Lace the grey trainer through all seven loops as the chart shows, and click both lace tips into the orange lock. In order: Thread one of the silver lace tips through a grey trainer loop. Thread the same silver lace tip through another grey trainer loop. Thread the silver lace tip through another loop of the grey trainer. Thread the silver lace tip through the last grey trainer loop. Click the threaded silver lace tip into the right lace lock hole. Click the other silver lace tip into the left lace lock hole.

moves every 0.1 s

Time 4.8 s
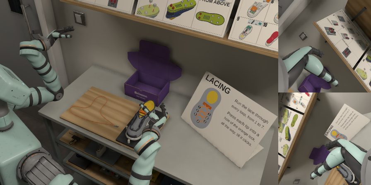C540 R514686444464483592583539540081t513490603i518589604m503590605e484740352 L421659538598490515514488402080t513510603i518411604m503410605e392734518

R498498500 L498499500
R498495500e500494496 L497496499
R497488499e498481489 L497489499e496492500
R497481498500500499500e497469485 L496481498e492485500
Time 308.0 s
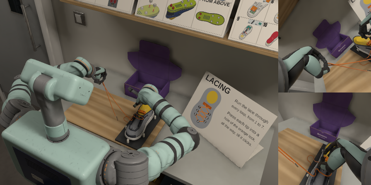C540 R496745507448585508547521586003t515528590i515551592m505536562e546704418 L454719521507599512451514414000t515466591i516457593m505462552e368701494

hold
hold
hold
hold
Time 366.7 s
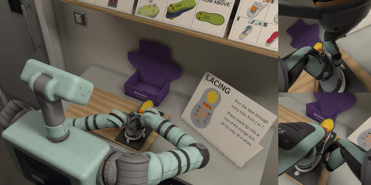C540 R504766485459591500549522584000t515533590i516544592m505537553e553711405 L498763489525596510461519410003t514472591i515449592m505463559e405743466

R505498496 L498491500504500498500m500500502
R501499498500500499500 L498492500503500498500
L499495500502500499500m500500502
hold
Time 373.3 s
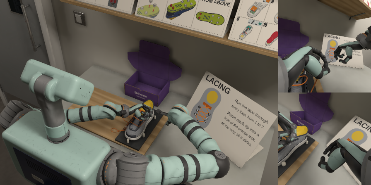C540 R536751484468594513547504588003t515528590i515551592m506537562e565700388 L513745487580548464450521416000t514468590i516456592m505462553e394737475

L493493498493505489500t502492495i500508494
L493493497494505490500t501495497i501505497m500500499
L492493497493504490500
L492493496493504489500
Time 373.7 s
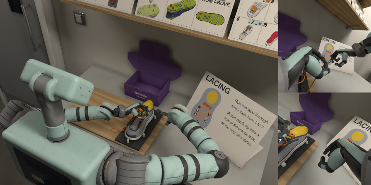C540 R536751485468594513547503588003t515528590i515551592m506537562e565701388 L511742486584530454447520417000t514468590i516456592m505462552e390737476

L491492496494504490500
R499498499 L491492496493504490500
L491491496493505490500
L491488495494504490500
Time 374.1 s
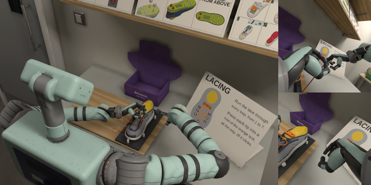C540 R536751484468594513547504588003t515528590i515551592m506537562e565701388 L507738484584515447446520419000t514468590i516456592m505462552e386735478

L491484493494503491500
L493478492495503493500
L496471491496503494500t501494497
L500465491497502495500
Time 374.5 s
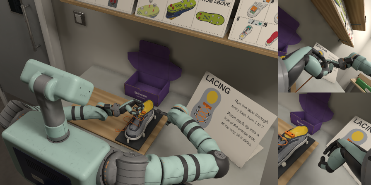C540 R536751484468594513547504588003t515528590i515551592m506537562e565700388 L505727480582500443444520420000t514468590i516456592m505462552e384734478

L503462492498501496500t501493496i501506496
L504461492498501497500t502492495i502507495
L505461491499501498500t502491495i502508495
L506461492499501498500t502490494i501509494
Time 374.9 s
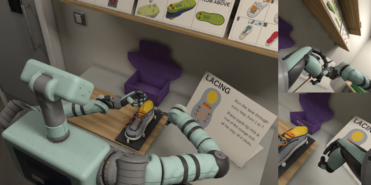C540 R536751484468594513547504588003t515528590i515551592m506537562e565701388 L507710477581496442444521420000t514468590i517456592m505462552e387734478

L506460492498500497500t502489494i500510493
L506457491499500497500
L508452490499501497500e523493505
L508454491e524491506
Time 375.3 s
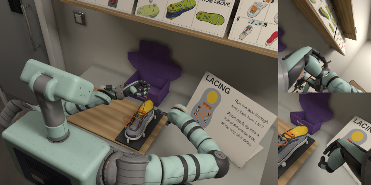C540 R536751484468594513547503588003t515528590i515551592m506537562e565700388 L511691473580491441444521420000t514468590i516456592m505462552e396733479

L506462493498500498500e522493503
L503475495e515495502
L500488497t502490494i502509494e506498501
Lt502491495i502508495e502499500
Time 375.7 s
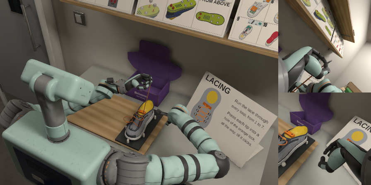C540 R536751484468594513547504588003t515528590i515551592m506537562e565701388 L513682472580489441444521420000t514468590i516456592m505462552e403731480

Lt501495497i501504497
hold
hold
Li501505497
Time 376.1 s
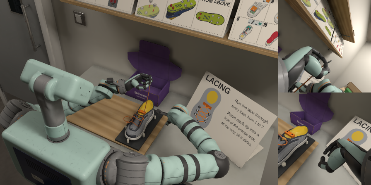C540 R536751484468594513547504588003t515528590i515551592m506537562e565700388 L513682472580489441444521420000t515468590i516456592m505462552e403731480

hold
hold
L499497499
L499492498
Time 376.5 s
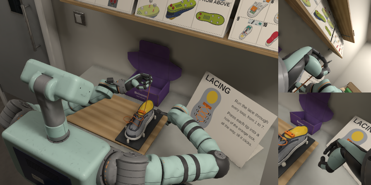C540 R536751484468594513547504588003t515528590i515551592m506537562e565700388 L513681472580489441444521420000t515468590i516456592m505462552e403731480

L500487497
L501483496
L502479495
L502477495
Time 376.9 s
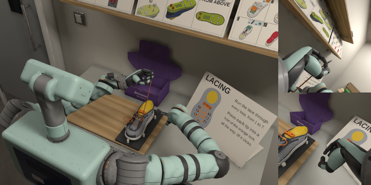C540 R536751484468594513547504588003t515528590i515551592m506537562e565700388 L514674470580489441444521420000t515468590i516456592m505462552e407729481

L501477495
L501478495
L501479495
L501482496
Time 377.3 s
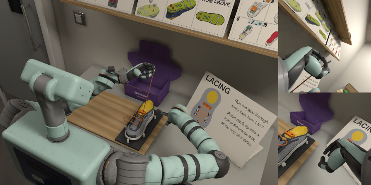C540 R536751484468594513547504588003t515528590i515551592m506537562e565700388 L515665469580489441444521420000t515468590i516456592m505462552e412725482

L500487497
L499492498
hold
hold
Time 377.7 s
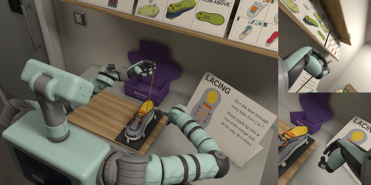C540 R536751484468594513547504588003t515528590i515551592m506537562e565700388 L516663468580489441444521420000t515467590i516456592m505462552e415723483

hold
hold
hold
hold
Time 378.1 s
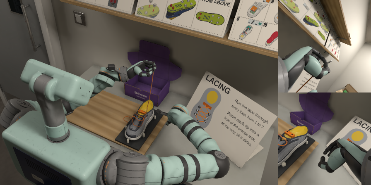C540 R536751484468594513547504588003t515528590i515551592m506537562e565700388 L516663468580489441444521420000t515467590i516456592m505462552e415723483

hold
hold
hold
hold
